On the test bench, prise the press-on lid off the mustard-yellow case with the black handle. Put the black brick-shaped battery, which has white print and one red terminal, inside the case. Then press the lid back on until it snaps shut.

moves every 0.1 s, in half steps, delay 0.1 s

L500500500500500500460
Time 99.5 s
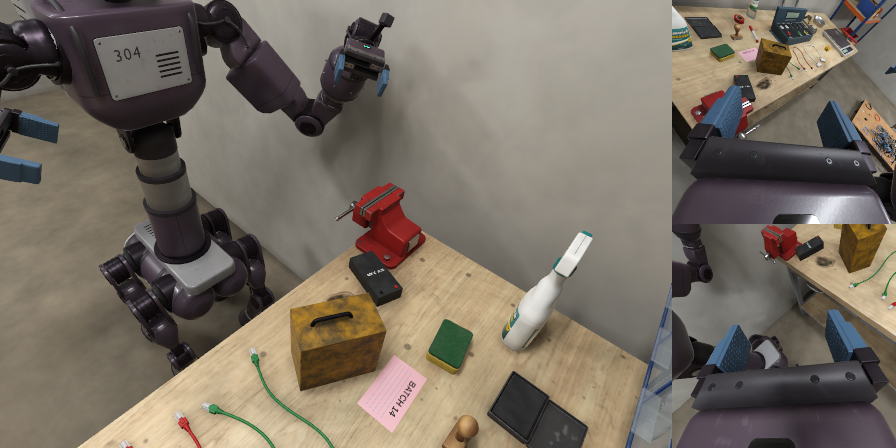C541 R386585382587543526522514404094e274609385 L518575459494530405403475499094e487635536

R506504501499500497500 L498500495500502500460
R515510501496502494500 L498498486501504498460
R533520501492504485500 L496496469502508496500
R553530502489508474500 L492494449503512495500
R570540500485510468500 L491494435504516493460
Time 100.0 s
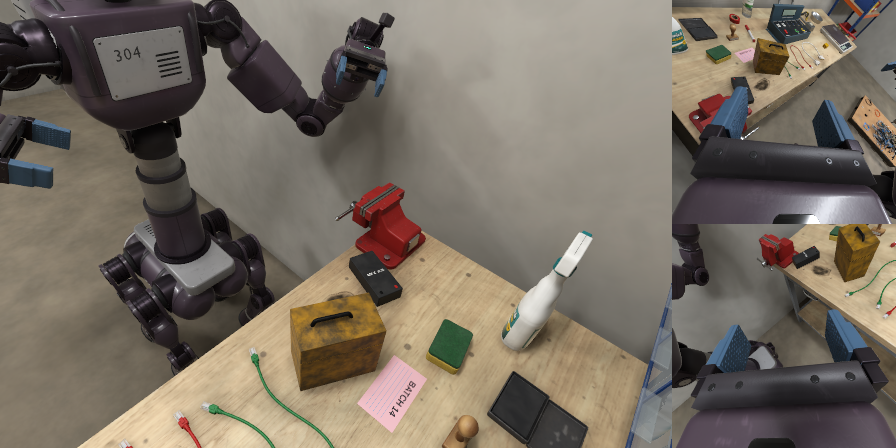C541 R393589382592534521520506402094e277615386 L517575453489531406403478504067e490633532

R581546499482510464500 L489492425505520491469
R590542492483508467500 L488492422505520491500e525470438
R590534483487506473500 L487492419506520492500e521470437
R589524467492504485500 L487492419507520490500e522466439
R587514452 L488490422505522489500e519464440
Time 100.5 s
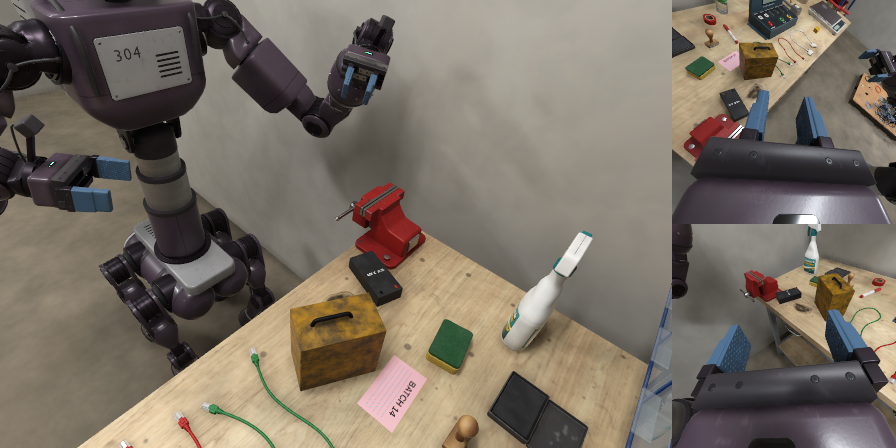C541 R414598379598513512514490402094e292631389 L514573434476537410403484520036e495627520

R587506443501498503500 L488492422505522491500e516464438
R587502439501496507500 L489492420505520491500
R587502434503496508500 L488492422505520491500
R585500434503496508500 L488490422505520491500
R585500434504496509500e592478457 L488490422505520491500
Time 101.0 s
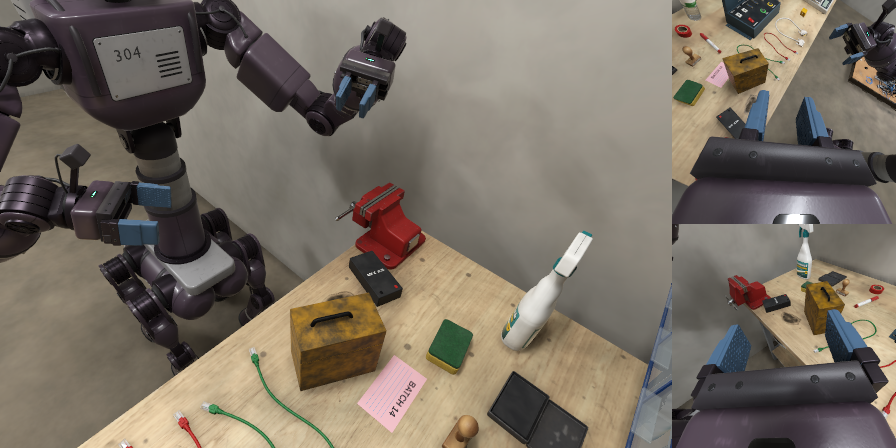C541 R440600362597517516518491402094e320630373 L510570410461544419409492540036e499613500

R585498434503496511500e593474462 L488490422505520491500
R585500434502496510500 L488492422505520491500
R585498434503496508500 L488492422505520491500
R585498434503498508500 L488492422505520491500e491442430
R585498434503498508500 L491490421505520489500e487436428
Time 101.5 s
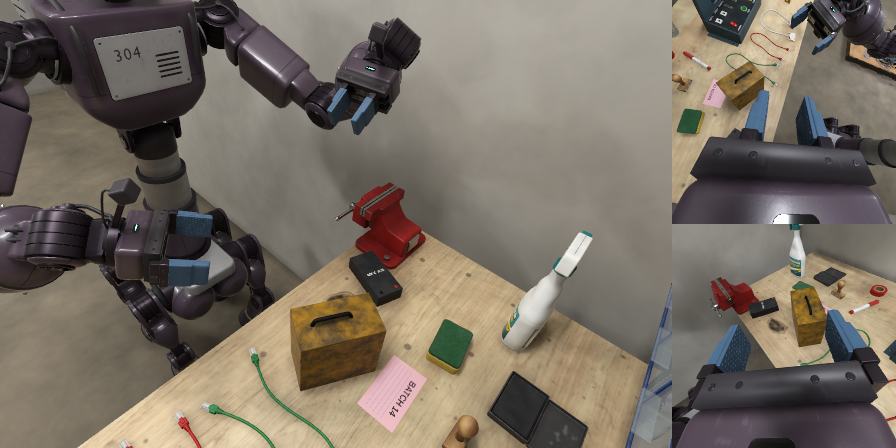C541 R461600347595524521523495403094e340624365 L507568391451550429417497555036e499602486

R585500435504496509500 L491492426505518491500
R582500436504496509500 L491494435505516491500
R569496448501498507500 L492494449504514493500
R547498465500498504500 L495494466502508496500
R524500479501500503500 L497498483501504498500
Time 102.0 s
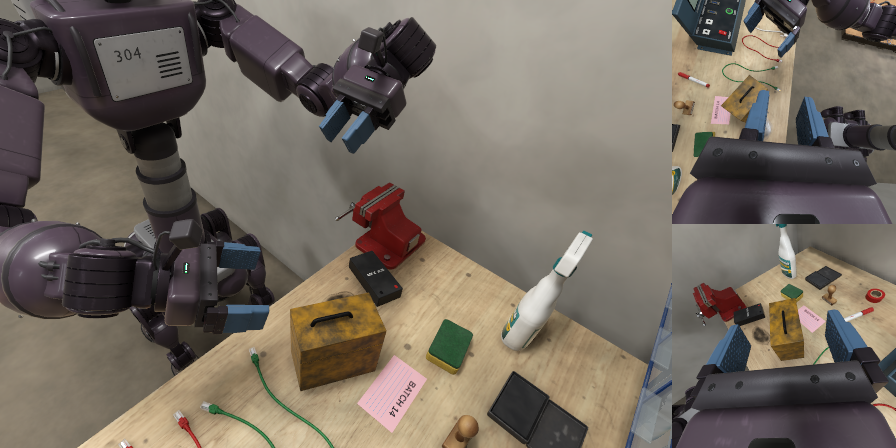C541 R482601331592530526527499404094e365611361 L504567374444557440427500568036e495585469

hold
L500500500
hold
hold
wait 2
Le510490512
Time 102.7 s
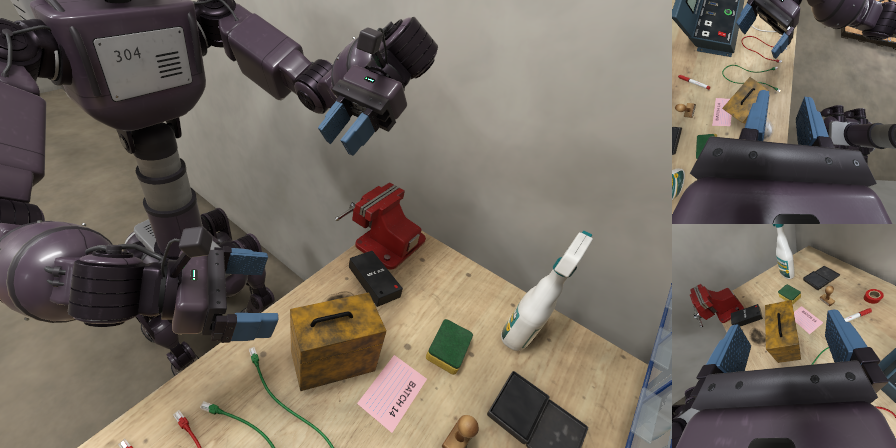C541 R483601329592531526527500404094e369608360 L504566373444557440427500569036e494582467

R500498500 Le520480522
L500498500e525474526
Le525472526
Le523470525
L500502500e519470523
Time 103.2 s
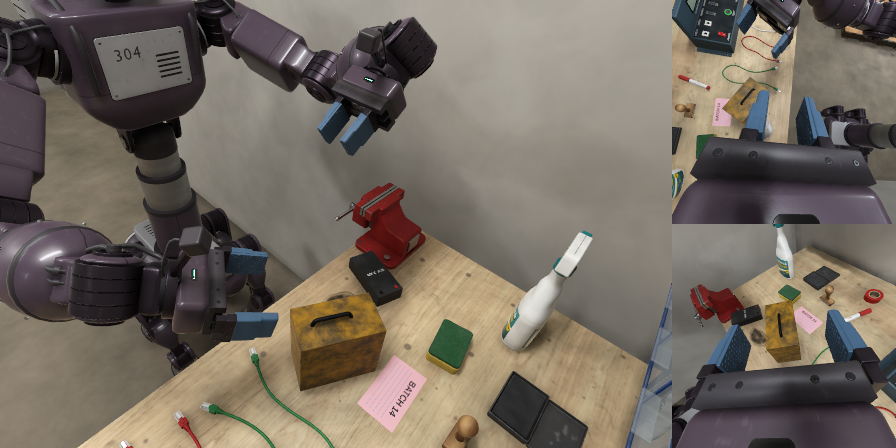C541 R484601329592531526527500404094e369608360 L504566373444557440427500568036e499577472

Le518468522
Le517464520
Le515464519
L499500502502500501500e512462515
R500500500 Le510462516
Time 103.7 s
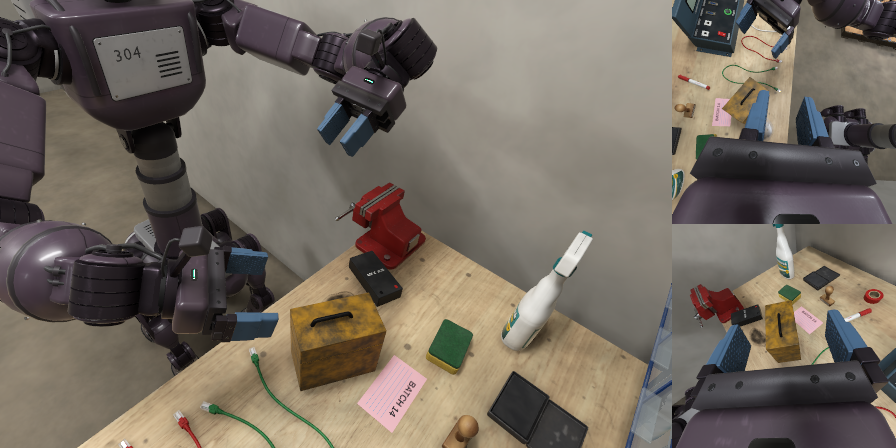C541 R484601329592531526527500404094e369608360 L504566373444557440427500568036e504566479

L500500500e507460513
L500502500e506462510
Le504462509
Le503460513
L500500500e500460509
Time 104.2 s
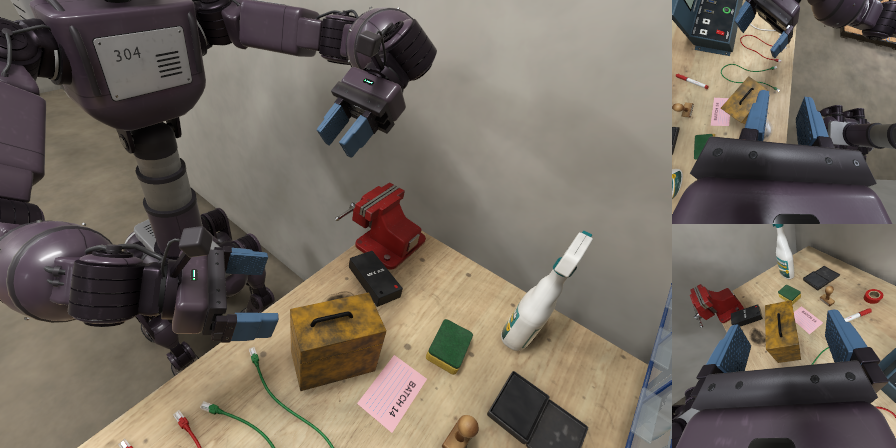C541 R484601329592531526527500404094e369608360 L504566373444557440427500568036e506556482

Le498460504
Le495458504
L502500501
Le498486504
hold
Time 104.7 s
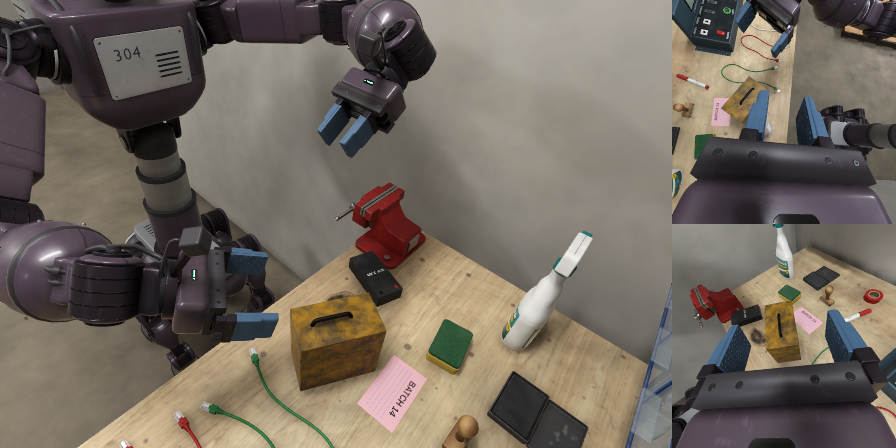C541 R483600329592531526527500404094e369608361 L504566373444557440427500568036e505548483

hold
hold
hold
R500506500 L500506500
R501516498e497506496 L501516498e505526498
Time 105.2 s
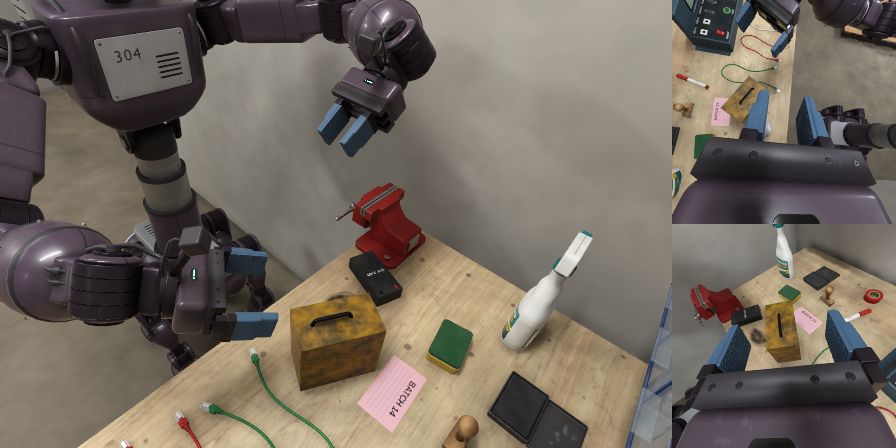C541 R483600329592531526527500404094e369609360 L504566373444557440427500568036e505548483

R501530498e493518487 L501530498e510548498
R501542498501500503500e490532484 L503544499502500501500e514560498
R503554499e490542484 L504552497e518566500
R503558499e490544484 L501556498501500503500e520568501
R500552500e492546485 L501552498e520560501
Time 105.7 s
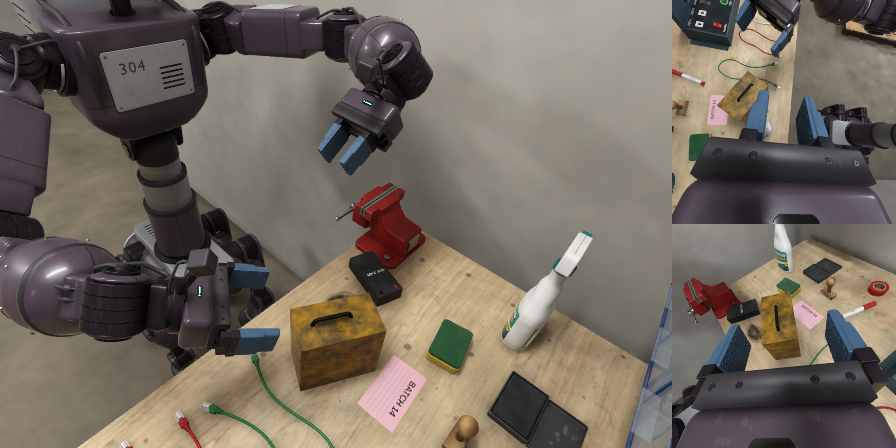C541 R484612329591532526527501404094e367617357 L504577372444558441427499568036e509564483

R500546500e493544483 L503544499e521554502
R502544501502500501500e494544481 L503542499e521552502
R502546501e494546481 L500546500e524556501
R503542499e495544479 L501544498e526554502
R500544500e493546478 L503542499502500501500e527554500
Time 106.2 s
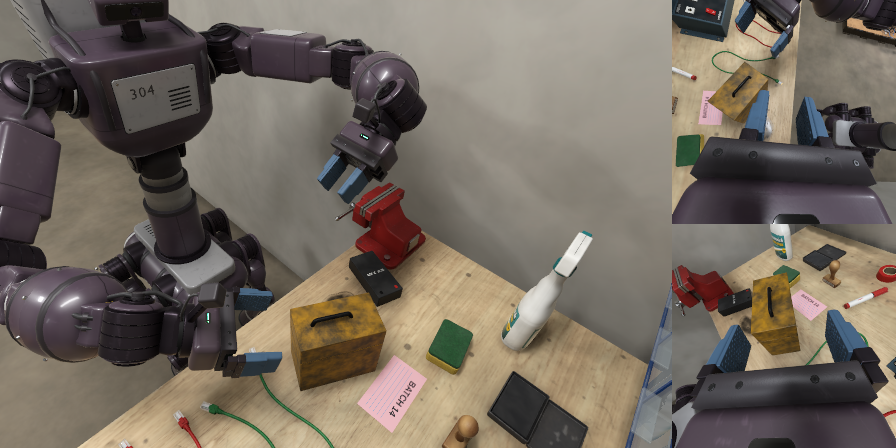C541 R484624329591532526527502404094e365627353 L504589372443557441427499568036e514576483

R500544500e493546478 L500542500e529554501
R500544500e494546477 L500542500e530554502
R502540501e494546477 L500542500e530556502
R500538500e493544474 L502538501e530556502
R500538500e493542474 L499536502e531556500
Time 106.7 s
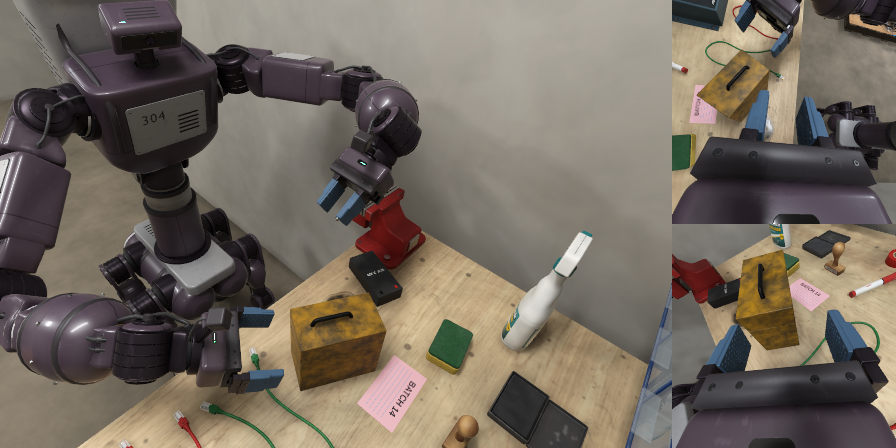C541 R484636329591532526527502404094e363640347 L505601372443558441427498568036e522590483

R499534502e493540474 L499534502e531556500
R499530502e494540472 L499532502498500499500e531556500
R499520502498498499500e493534470 L496520503e532552498
R499508502e495524470 L495508504498500499500e527546496
R499492502497500496500e496506482 L495494504e513526496
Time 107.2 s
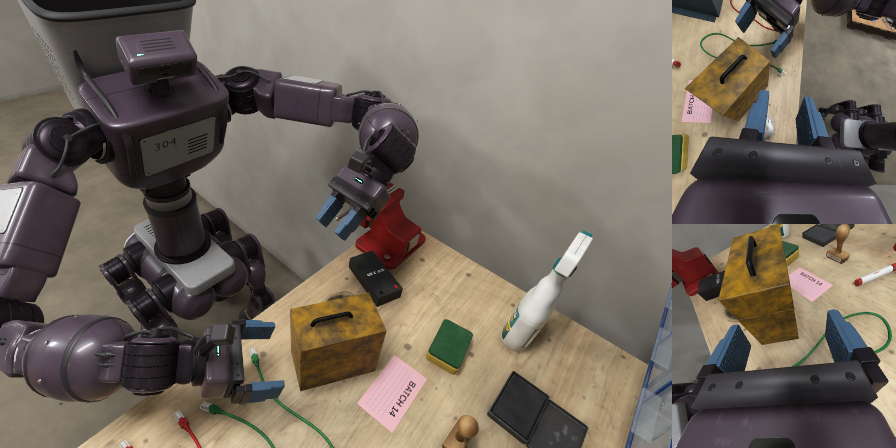C541 R484644329591532526527501404094e360651340 L504610372444557441427499568036e530605483

R498488504 L497490505498500499500
hold
R500508500
hold
hold
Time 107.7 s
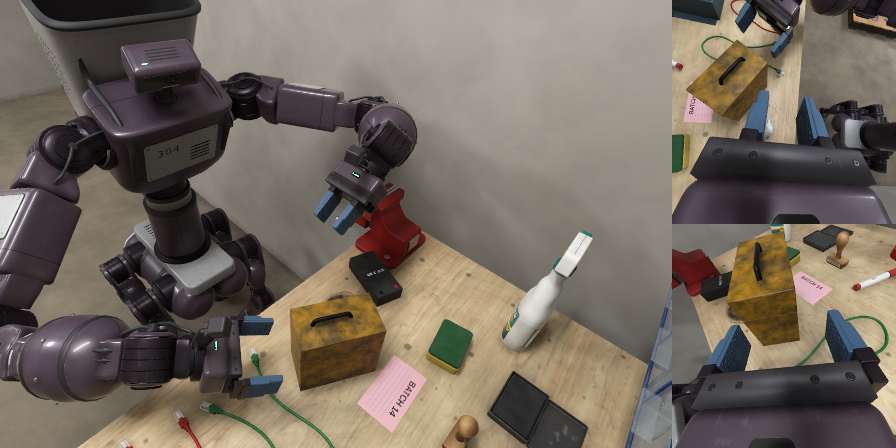C541 R484643329592531525527500404094e359651337 L504609373444557440427500568036e532609483

Re492478489
Re485456481
Re483446480
Re485446481 L501504498
Re487446482
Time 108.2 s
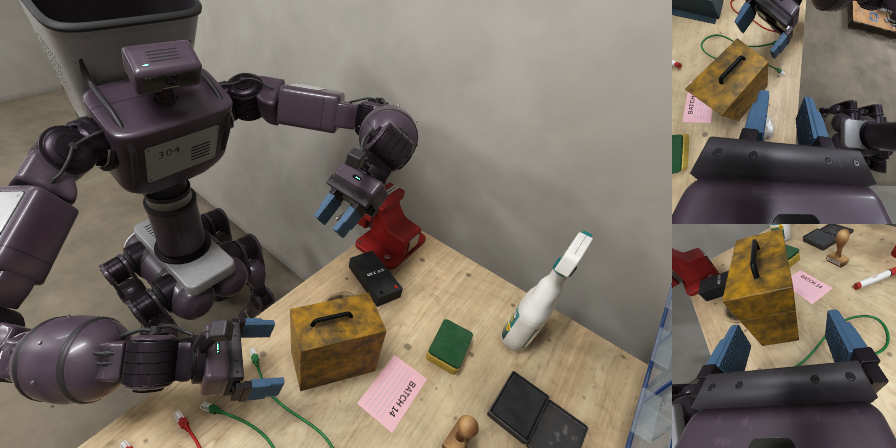C541 R484643329592531526527500404094e356640333 L504609373444557440427500568036e532608483

R498500499e490450484
Re493452487
Re497452489
R498500499e497460492
hold
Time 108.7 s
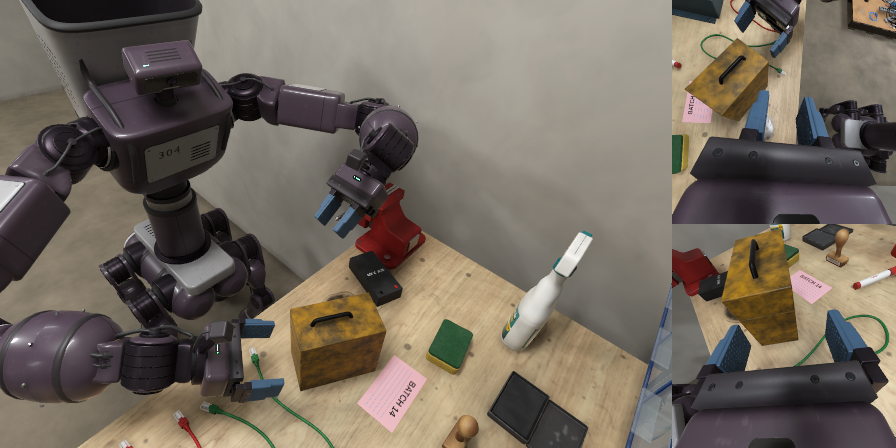C541 R484643329592531526527500404094e355630330 L504609373444557440427500568036e532609483

hold
hold
hold
R505510512 L503502486502504496500
R511526522500498500500 L507506465506508492500
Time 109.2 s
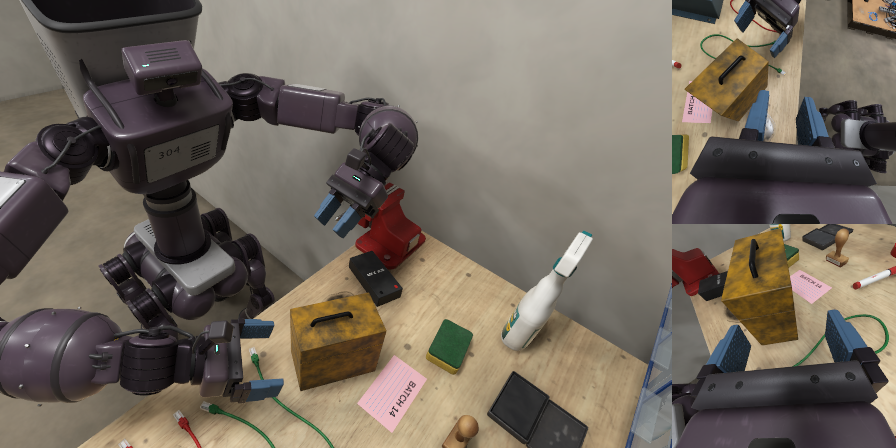C541 R484643330592531526527500404094e355628330 L504609373444557440427500568036e532608481

R520540531502496501500 L511512434511514488500
R523544534502496501500 L515514413514518482500
R524536528500496500500 L514512415514518482500
R524522519 L513512426513514484500
R526514515 L513510435512512486500
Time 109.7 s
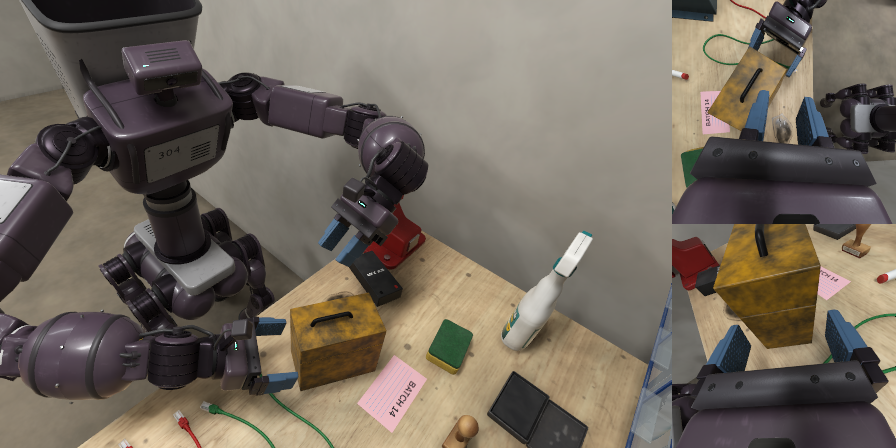C541 R489652337591531529530500405094e361633331 L507612354445570455438501578036e519602455

R529514513 L509508446511510488500
R533514510 L507506461507508490500
R531510509
R524508510
R512504506
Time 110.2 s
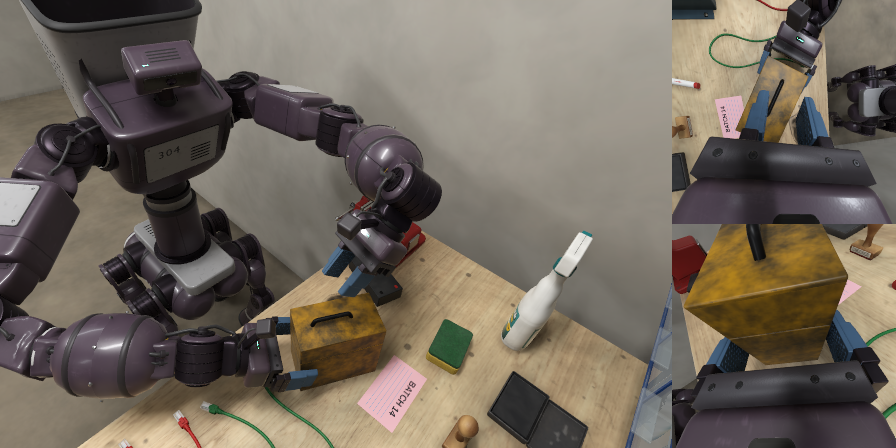C541 R497655340591531529531500405094e367635332 L508613344447577464444500583036e506597441

L501500498
hold
R500500500500500500460
R500500500500500500460
R500500500500500500460
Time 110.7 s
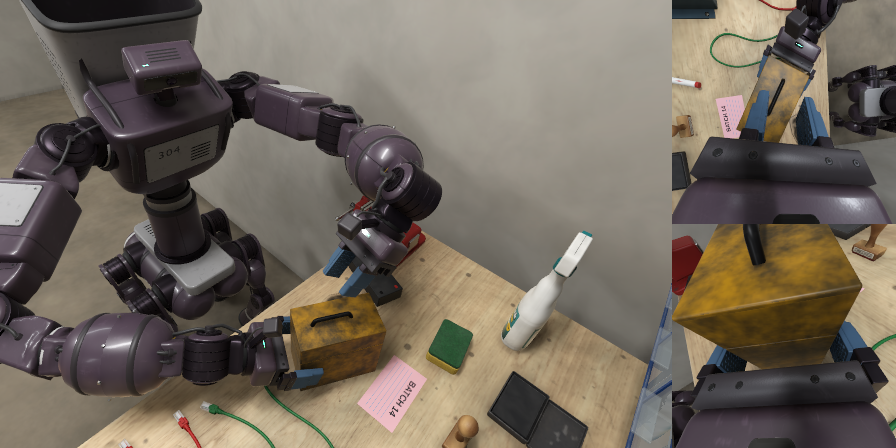C541 R498656341591531529531500405094e369635332 L509613344448577463443500582036e506597441

hold
hold
hold
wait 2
R500502500500500500490
R500502500500500500490
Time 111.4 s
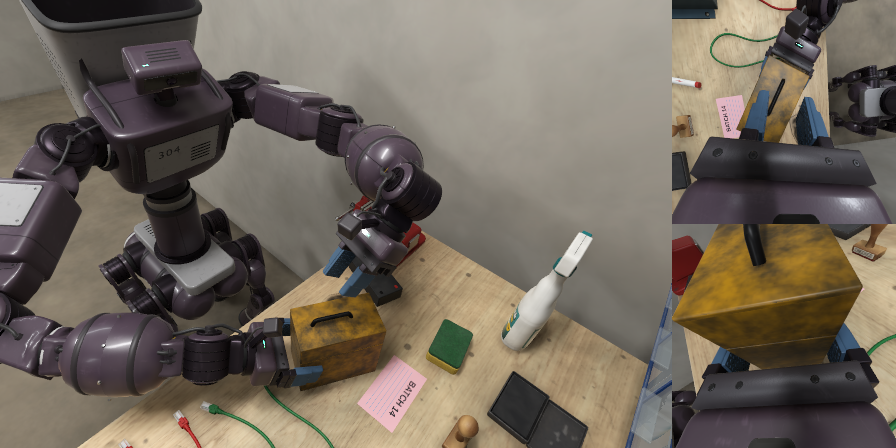C541 R498656341591531529531500405085e369635332 L509613344448577463443500582036e506597441

R500502500500500500490
L500502500
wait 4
R500494500500498500500
R500486500500494500500
R503486499500482500500
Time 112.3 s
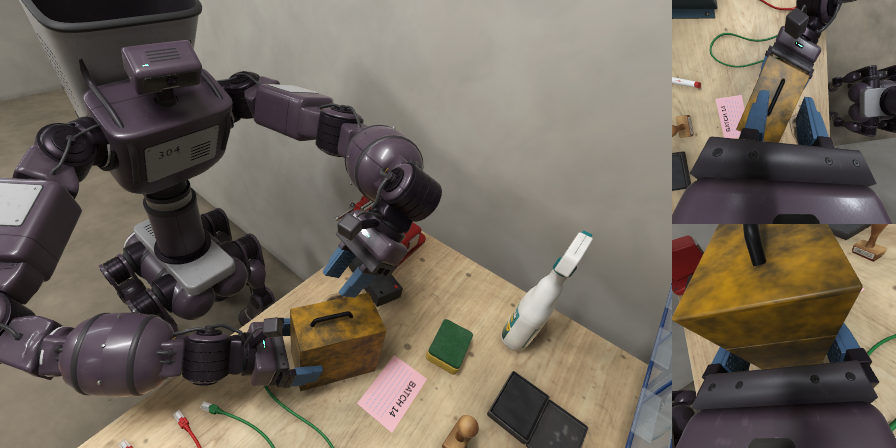C541 R498656341590531529531500405085e369635332 L509613344448577463443500582036e507597441

R502492501501470498500
R502500501501464498500
R503502499501468498500
R502506501500480500500
R499510502500492500500
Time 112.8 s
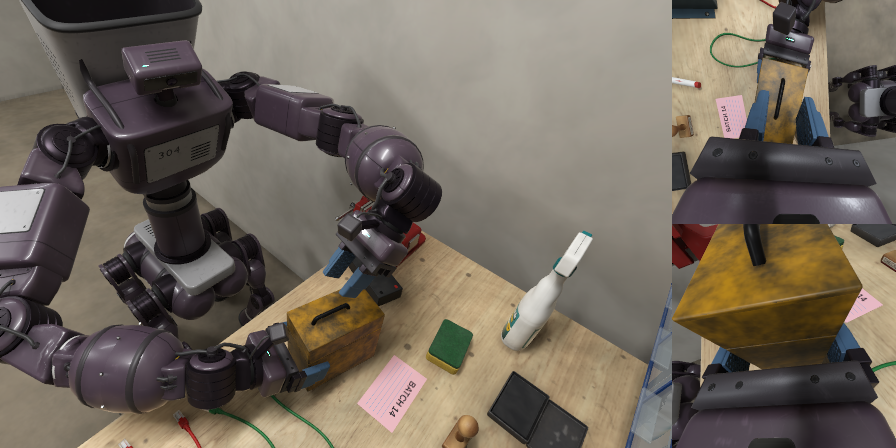C541 R499655341579531553555500417085e377642335 L509613344448577463443500582036e507597441

R500508500
hold
hold
R499500502
L498502499
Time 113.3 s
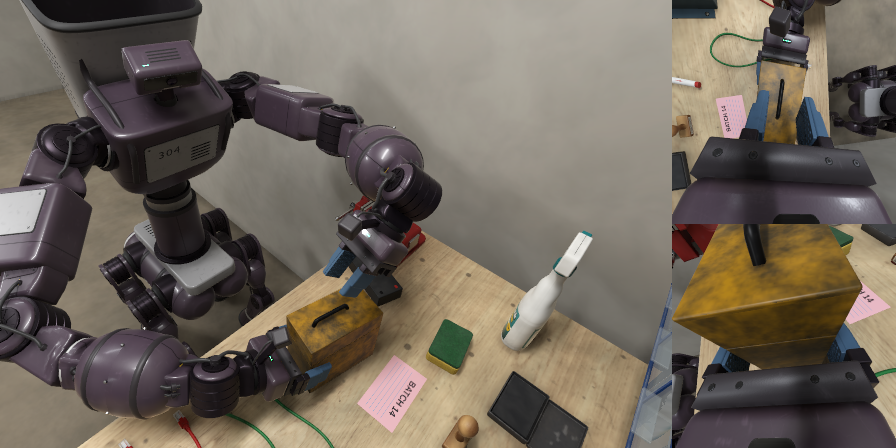C541 R499656341578531554557500418085e377643336 L509613344448577463443500582036e507597441

L496512498
L494528495
L488544492
L485554490
L488550492499500502500
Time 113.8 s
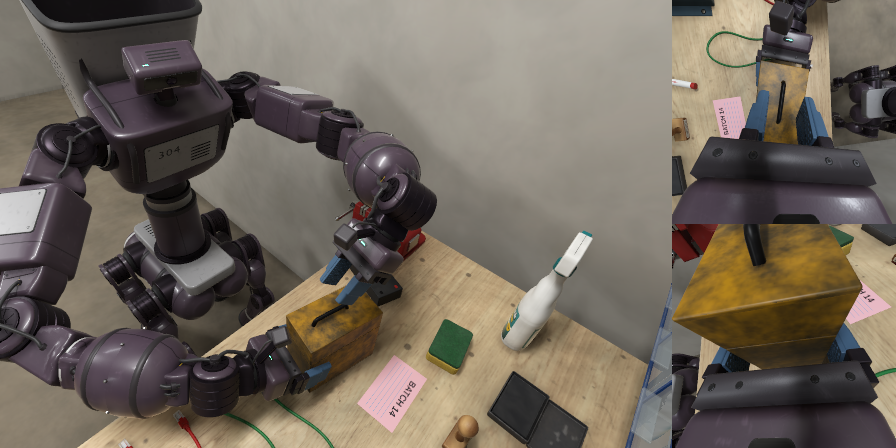C541 R499656341578531554557500418085e377643336 L506620343448577464443500582036e507602441

L494542495
L499532497
L500526500
L500514500
hold
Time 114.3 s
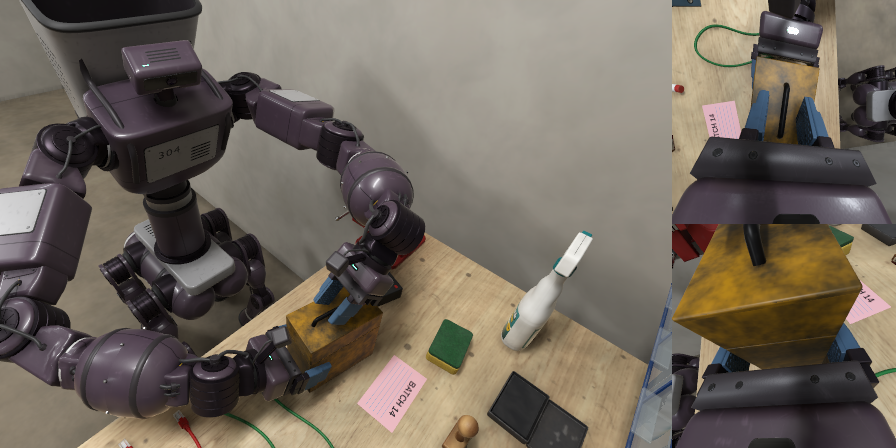C541 R499656341578531554557500418085e377643336 L505630342447576463443500582036e508606441

hold
L500500500500500500464
hold
hold
hold
hold
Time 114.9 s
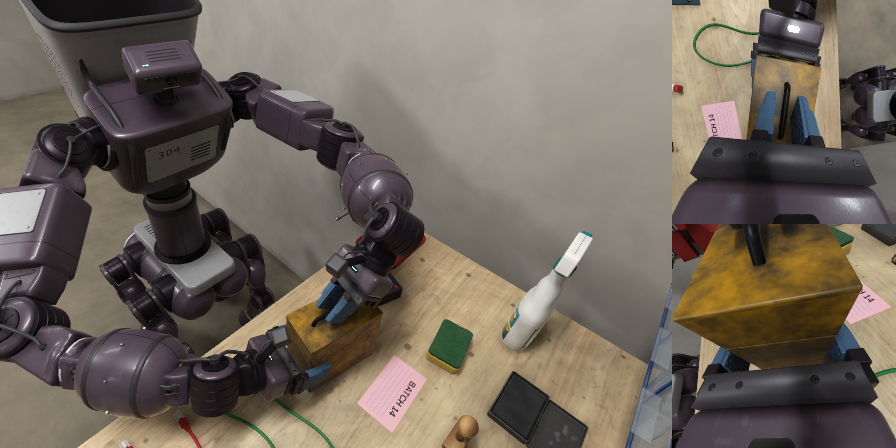C541 R499656341578531554557500418085e377643336 L505630342447576463443500582009e508607441

L500500500
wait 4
R500504500 L500498500
R500506500 L500494500
R500510500498498499500 L500490500
R500514500 L501484498
L501478498
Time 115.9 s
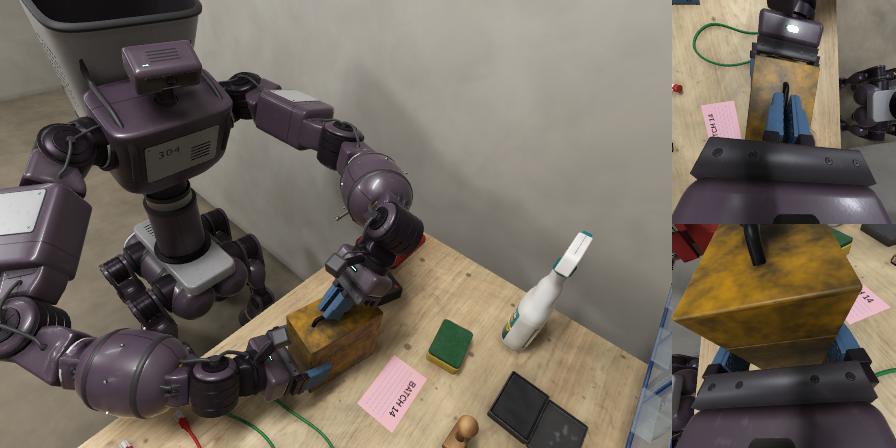C541 R499656341578530554557500418085e377643336 L505630342447577463443500582007e508607442

L502472501
R498512499 L504478502
R501508498 L506480501
R499504497 L507472504
R499502497 L509468505
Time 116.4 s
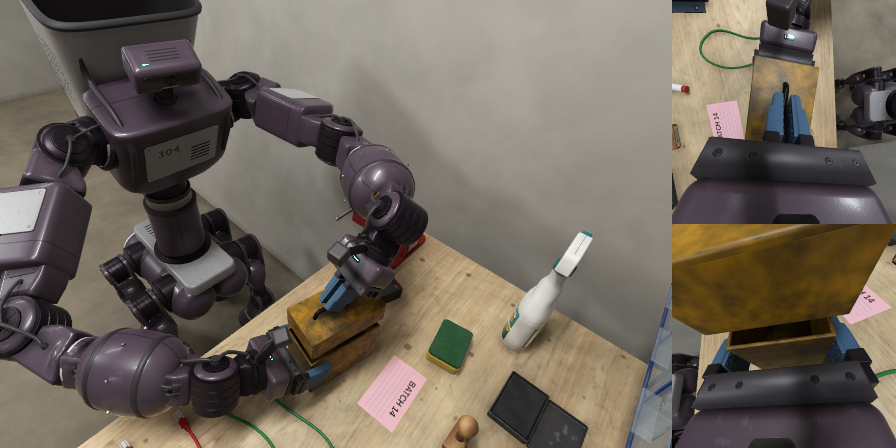C541 R499656341578531554557500418085e378643336 L506624342447576463443500582007e507603441

R499500497 L507474504
L505482503
hold
R500500500 L502496501
hold
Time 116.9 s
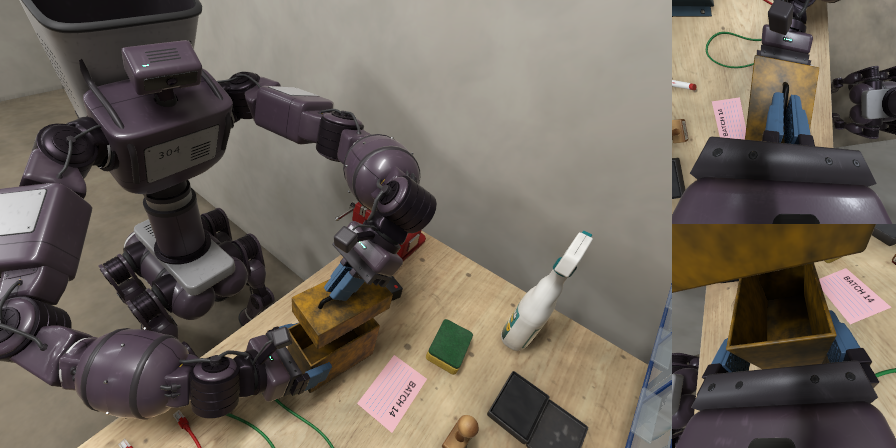C541 R499656341578531554557500418085e378643336 L507618343447576463443500582007e507600441

hold
L513504509500494500500
L530510520500486500500
L557518538502478501500
L576522550502470501500
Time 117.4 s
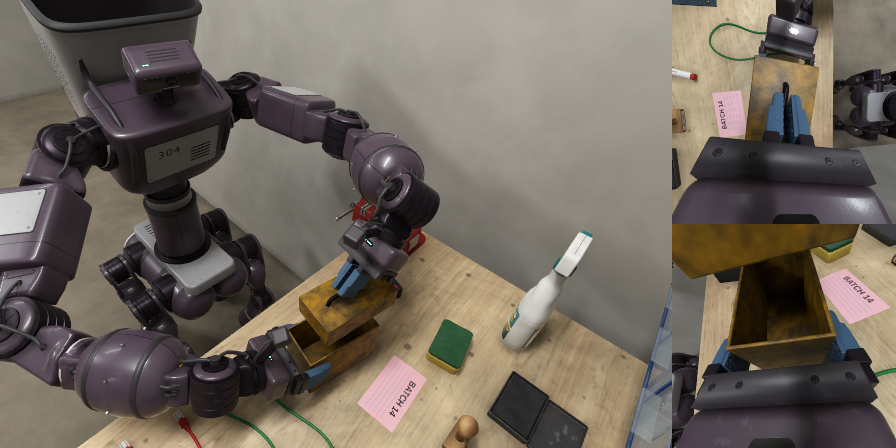C541 R499656341578531554557500418085e378643336 L514620347451577459436500577007e513602448

L587524558500464500500
L590526562500464500500
L592526562502464501500
L593526561501464503500
L593526561500464500500
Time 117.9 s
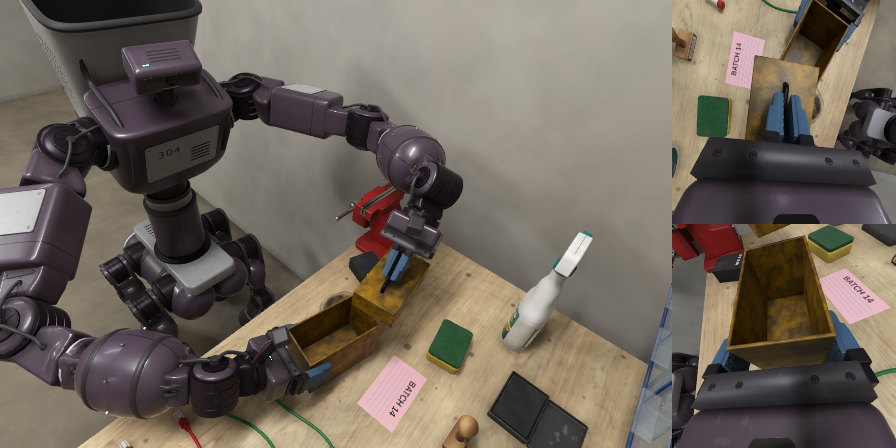C541 R499656341578531554557500418085e378643336 L539627363467577445414499551007e527606469

L592526562500462500500
L592526562502462501500
L592528562502464501500
L591526560500464500500e513498554
L589530559500462500500
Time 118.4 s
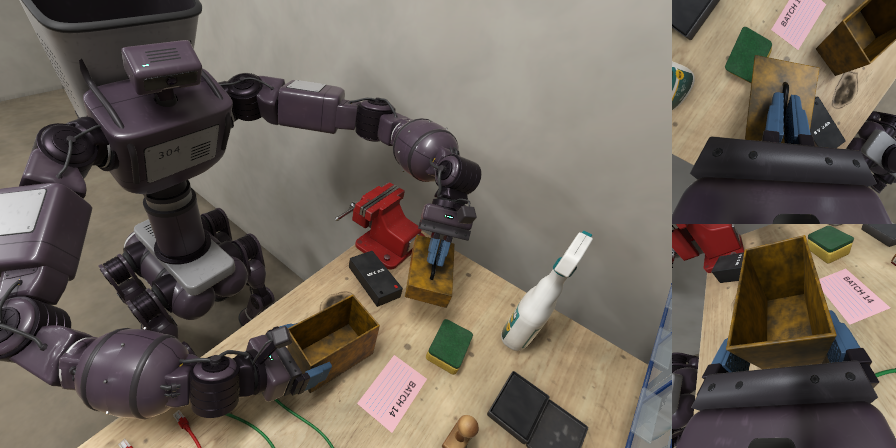C541 R499656341578531554557500418085e378643336 L564634379487577437402498518007e533608486

L574542549500466500500
L553564536502470501500
L528580519503476499500
L510582507501482498500
L500562500500490500500
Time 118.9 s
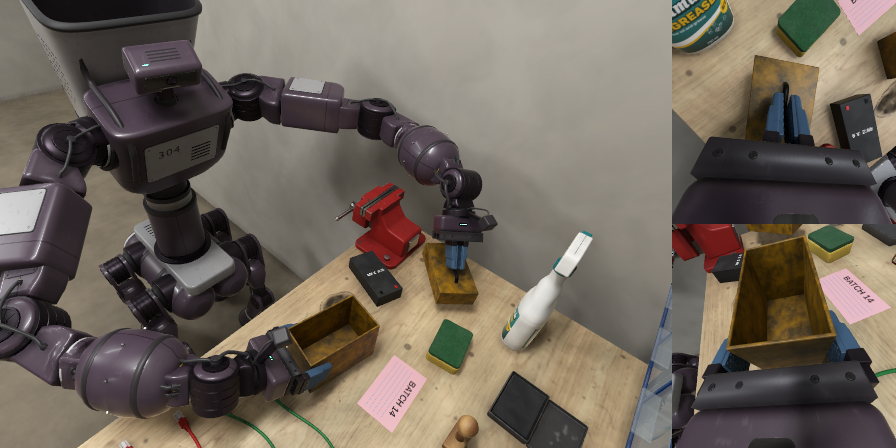C541 R499656341578531554557500418085e378643336 L576649388502577437400498494007e534612493

L498536499500496500529
L500514500500500500500
hold
L500506500
hold
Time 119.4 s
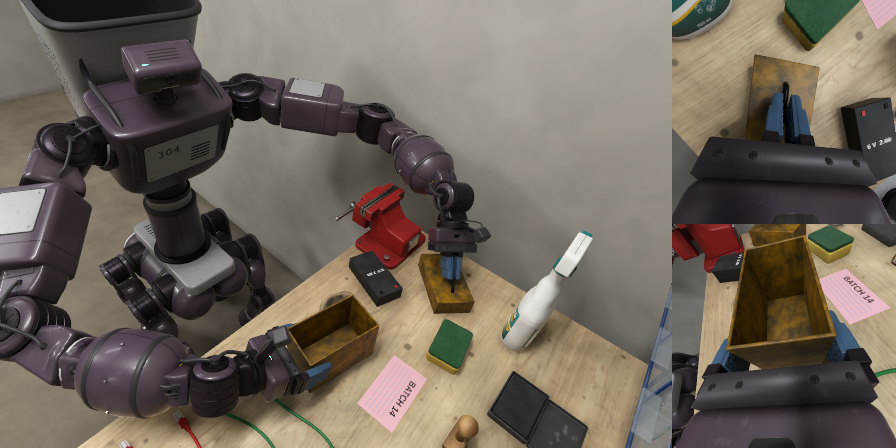C541 R499656341578531554557500418085e378643336 L576655388504577436400498491015e534616493

hold
hold
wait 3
L500484500
L496468498502498501540
L471458494508492502540
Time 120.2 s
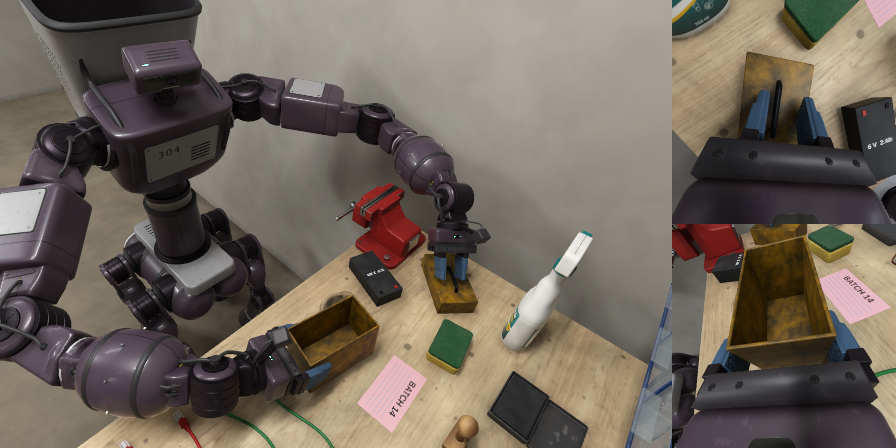C541 R499656341578531554557500418085e378643336 L576655388504577437400498491036e534616493

L440464490516484504540
L413472485524476506540
L401480483528472507537
L396484483529472508500
L400490485529472508500
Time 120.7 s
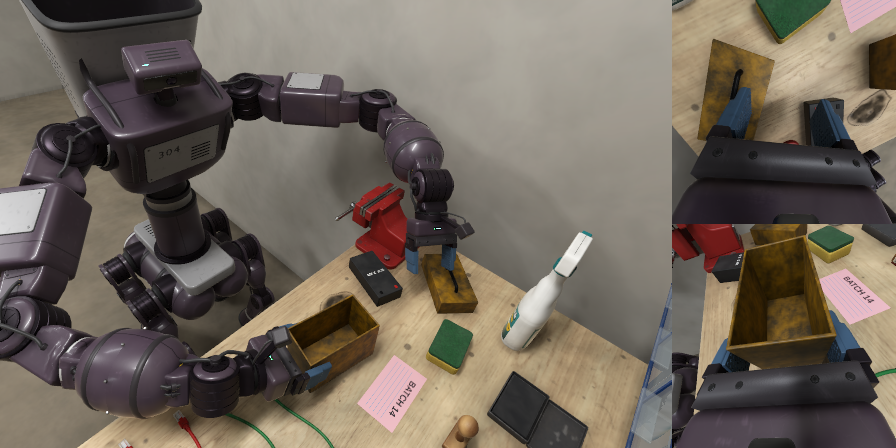C541 R499656341578531554557500418085e378643336 L556646384511588453404497472088e533602489

L417510487528474507500
L442532491524478506500
L471544496518484505500
L491538500510492503500
L499522502504496502500
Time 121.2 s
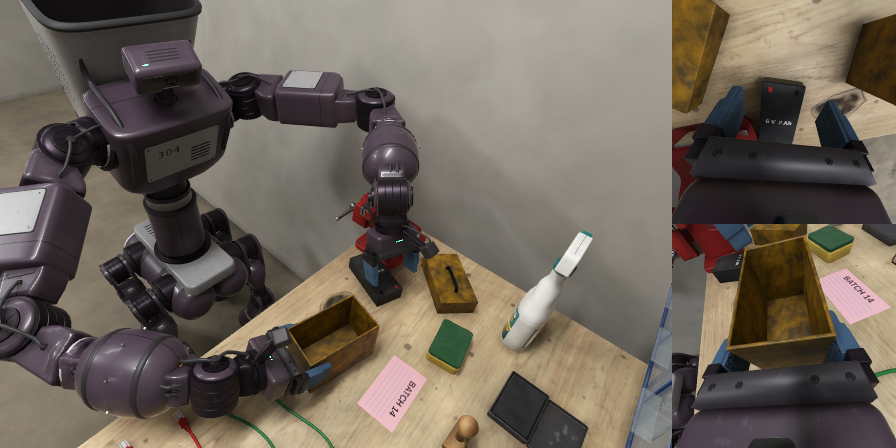C541 R499656341578531554557500418085e378643336 L540650382513596474411500454090e531601480

hold
hold
L500512500504502502500
L500524500507502504500
L501536498509502505500
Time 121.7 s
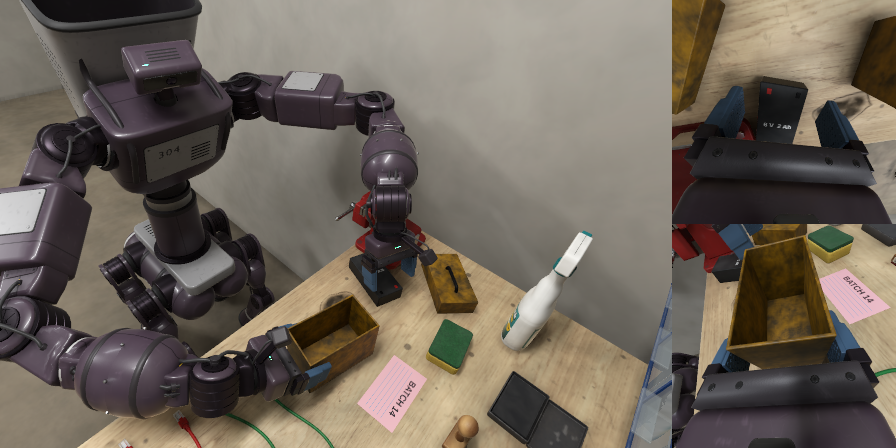C541 R499656341578531554557499418085e378643336 L540654382513596476412500453090e531602479

L501540498507500504500e495512484
L498542499
L500536500502500501500
L500532500
L500524500
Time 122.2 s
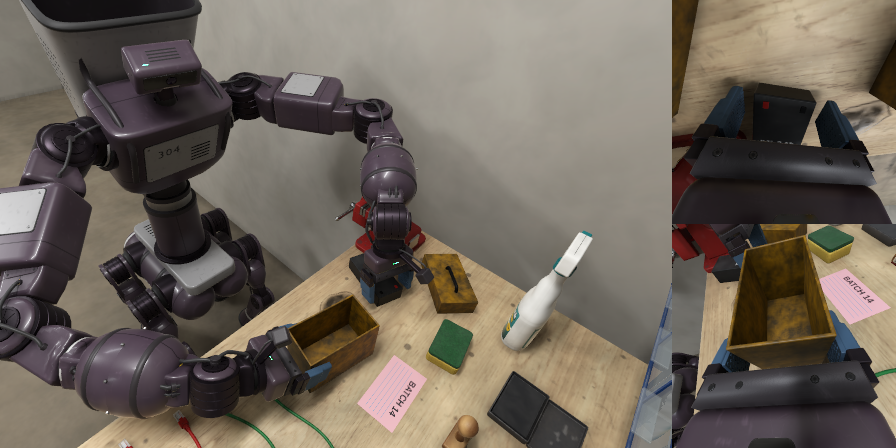C541 R499656341578531554557500418085e378643336 L540664382510598482412500453090e530606476

L500514500
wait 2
R500502500500500500510 L500500500500500500460
L500500500500500500460
L500500500500500500460
hold
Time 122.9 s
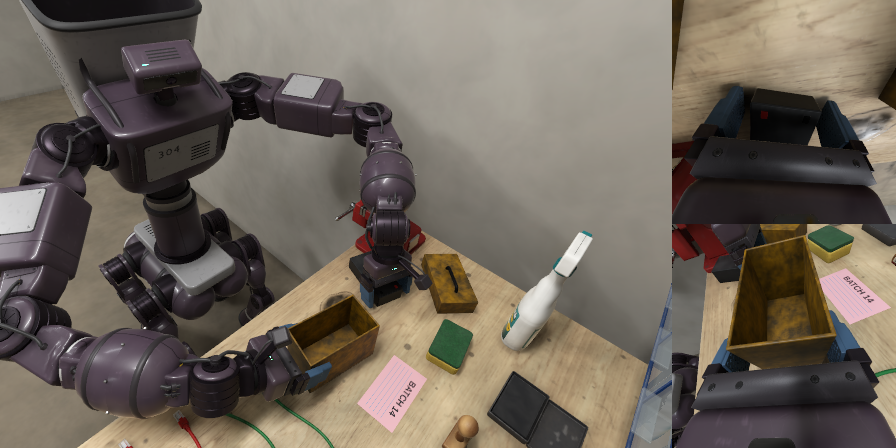C541 R499656341578531554557500418085e378643336 L540667382510598482412500453090e529608475

hold
L500500500500500500460
L500500500500500500460
L500500500500500500490
L500500500500500500490
L500500500500500500490
hold
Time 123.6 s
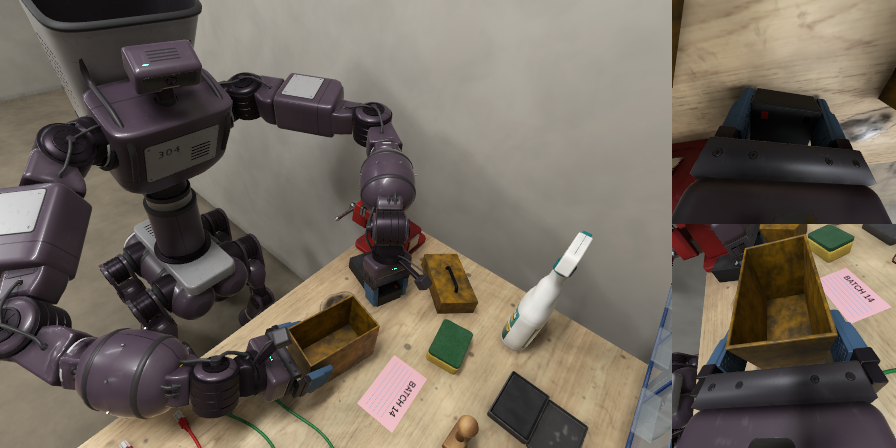C541 R499656341578531554557500418094e378643336 L540667382510598482412500453066e529608475

hold
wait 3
R487494491 L500486500
R471488478 L498468499497500501500
R450478466 L493444492493492505500
R441472461502500501460 L485432486486480511500
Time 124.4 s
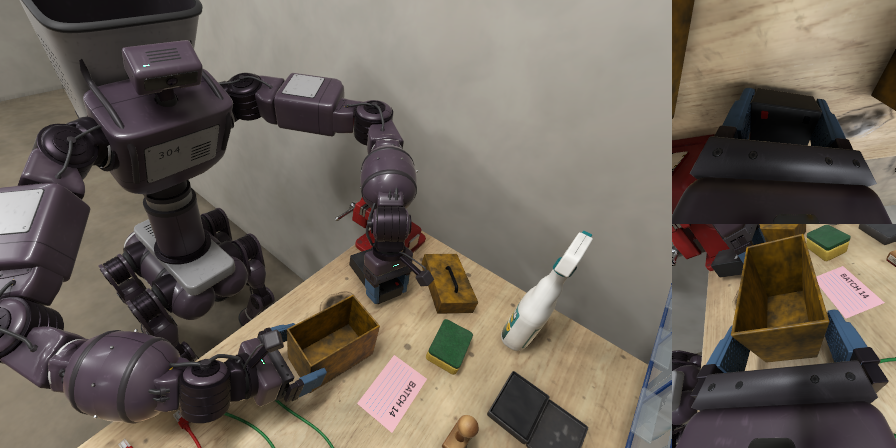C541 R495654338578531554557500418094e375642335 L540663382510598480412499452066e530607476

R455462473504502513500 L479434476479470514500
R482452495511506528500 L475440469475464519500
R507436517514508539500 L474442467472462519500
R519432530517510547500 L473440468470462519500
R525428535518510552500e547404492 L473438468470462519500
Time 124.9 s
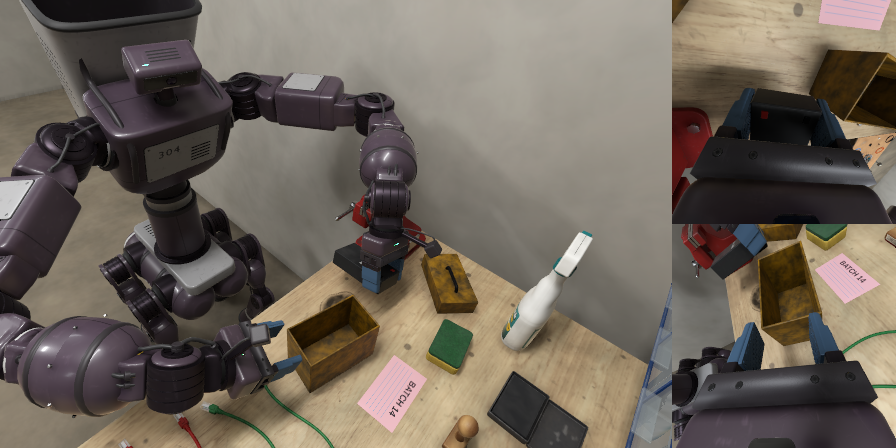C541 R489641336572543554551519416054e369630331 L534646374504592460432473431066e530603479

R526430538518510552500 L475440469472462519500
R527428536518510552500 L476440468472462519500e500482504
R524428537518510552500 L474438467470460519500
R524424537517510551500 L475436469470460519500
R523428539517510551500 L476440472470462519500
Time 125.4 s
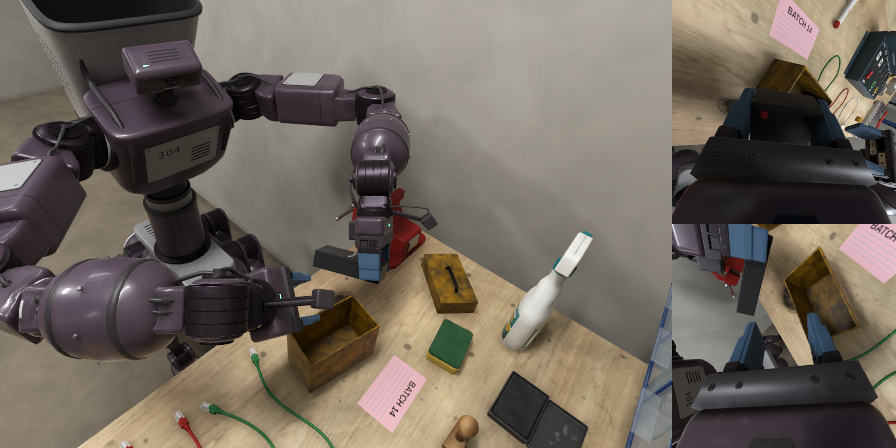C541 R495622345551564557525553419054e384607331 L527630365508578439467444424066e531599480

R520434535517510547500 L480448474473466518500
R517444529514508539500 L482456478478472516500
R512460520509506527500 L486466484484480510500
R509474513505504516500 L491478491490488506500
R504488506503502508500 L497490496
